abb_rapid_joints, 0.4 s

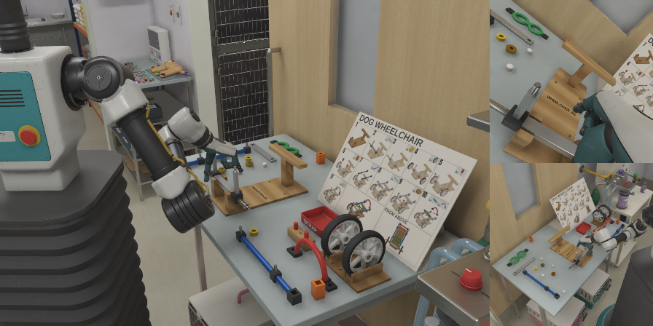R joints -23 31 135 -10 -97 76, 285 -392 111, 4 -2 -100, 48 -88 4, 69, tips 15 -12 123, 16 101 125, 7 43 75, -10 40 66, -21 39 59. Torso joints 436. Base. Camera -986 -572 734, 90 8 -42, 7 -100 -5
MoveAbsJ [-23.3,30.8,135.1,-9.9,-97.4,75.6], vmax, fine, tool0;
g_MoveTo 69.0;
Set_thumb [14.7,-11.8,122.9];
Set_index [15.5,101.3,125.1];
Set_middle [6.5,43.1,74.7];
Set_ring [-9.7,40.0,66.1];
Set_little [-21.1,39.4,59.2];
Set_torso [435.7];
Set_base [0.0,0.0,0.0];

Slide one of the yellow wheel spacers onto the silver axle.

MoveAbsJ [-21.1,34.2,136.5,-7.6,-100.8,78.3], vmax, fine, tool0;
g_MoveTo 48.4;
Set_thumb [14.7,5.2,123.9];
Set_index [14.5,90.3,125.1];
Set_middle [6.6,43.1,74.5];
Set_ring [-9.7,39.9,66.1];
Set_little [-20.8,39.4,59.3];
Set_base [0.1,0.1,0.0];
